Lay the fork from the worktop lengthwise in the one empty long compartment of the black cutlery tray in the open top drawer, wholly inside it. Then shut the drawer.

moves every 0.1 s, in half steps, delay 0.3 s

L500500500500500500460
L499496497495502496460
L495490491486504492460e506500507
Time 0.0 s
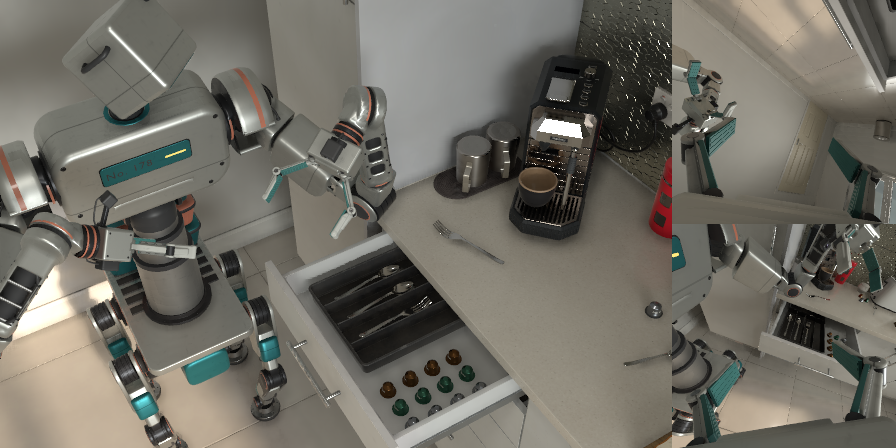C544 R402788536569558543571458443144e302813495 L467771536448550431585521451144e503819604

L490480483473510482460e502504505
L487470475459514474460
L483460469445520466460
L476452464433524459460
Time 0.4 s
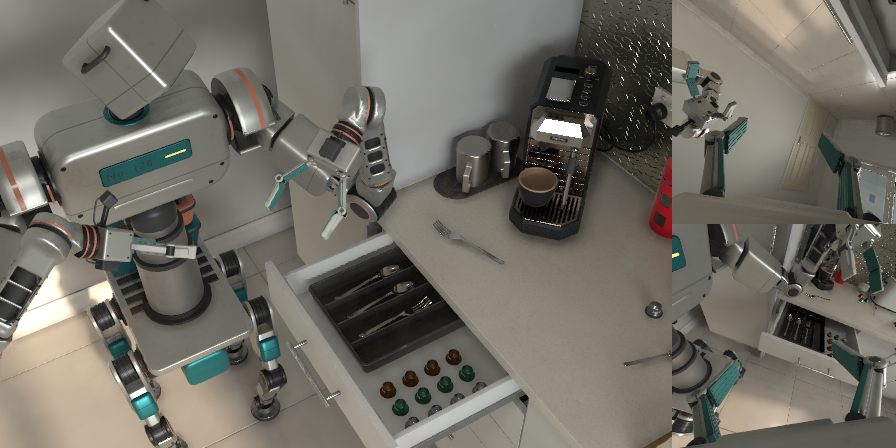C544 R402788536569558543571458443144e302814495 L466770535448548429584516449105e503819604

L475448461426524454460
L475446461421524451476
L477448466419524450500e458540476
L479454472419524450500e457540478
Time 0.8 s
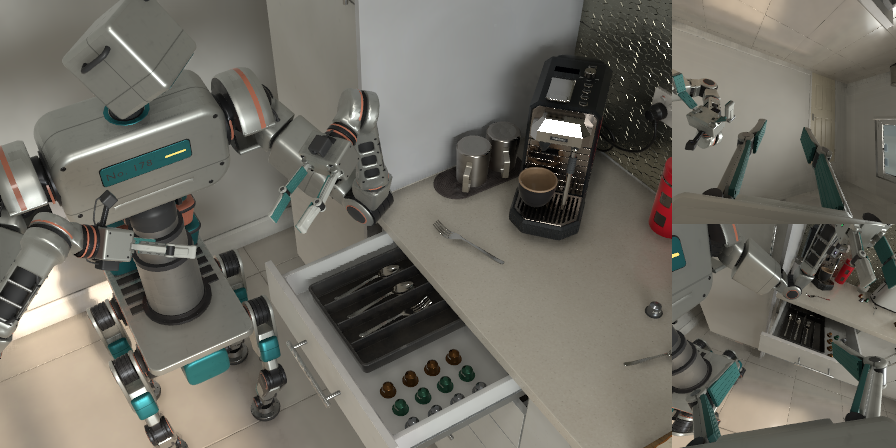C544 R402788536569558543571458443144e302813495 L463763530447535422577481439056e502821603

L483458478424522453500e462536482
L487466484433518459500e468530489
L491472490445512466500e477522492
L494482493459510474500e483516495
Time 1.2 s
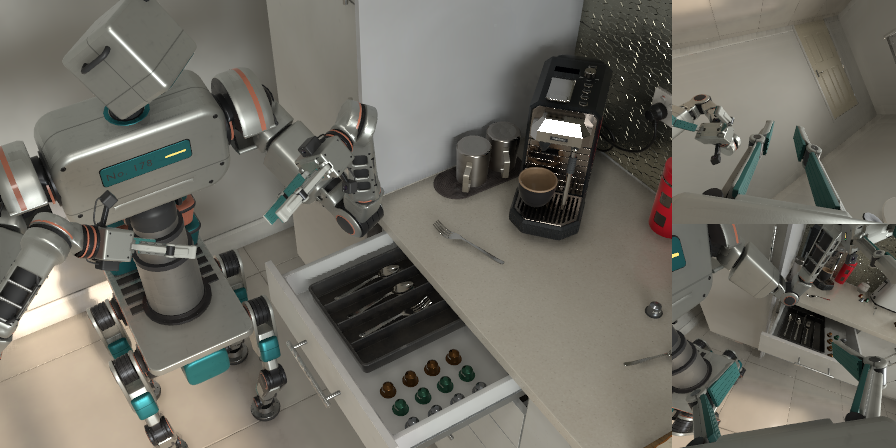C544 R402788536569558543571458443144e302813495 L459755524442513419556434450036e496827599

L497488497473506482500
hold
hold
hold
